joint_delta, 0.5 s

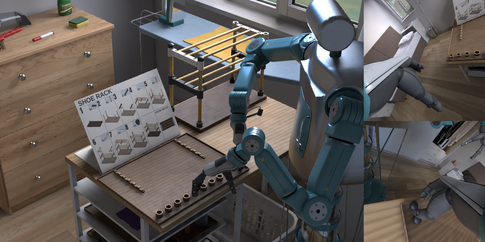R joints 61 51 -94 119 68 -39 -18, 319 -108 69, 0 0 -100, 11 99 0, 37, tips 15 21 124, 24 73 126, 6 73 125. L joints 22 28 3 128 28 -106 15, 444 311 234, 0 0 -100, -100 0 0, 96, tips 15 12 123, 21 -106 124, 4 -106 125. Torso joints 390. Base. Camera 556 1741 1362, -1 -85 -52, -100 1 0

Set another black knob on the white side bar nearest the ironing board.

R486492496485488511497501t500500500i500500500m500501500 B500500500
